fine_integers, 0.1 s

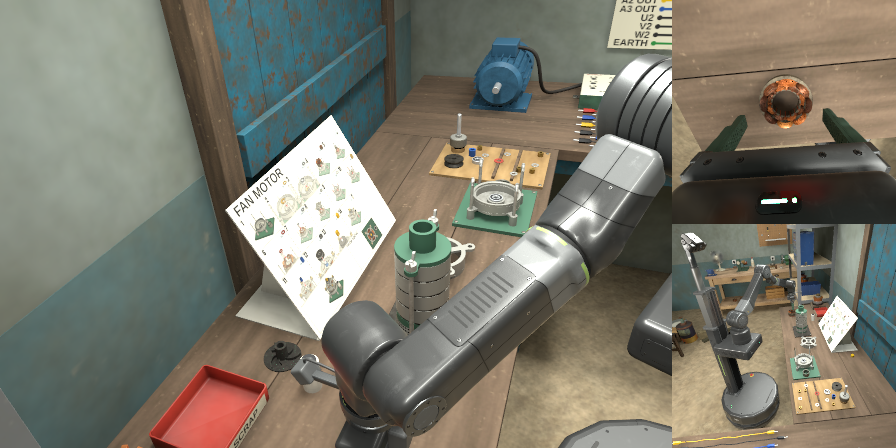R 290 627 98, 0 0 -100, 38 -93 0, 110. Base. Camera 17 884 726, 63 -54 -56, -69 -72 -9
29014,62708,9816,30786,6020,28,10984,0,0,0

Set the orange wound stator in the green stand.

28984,62687,9298,30812,6025,25,10984,0,0,0
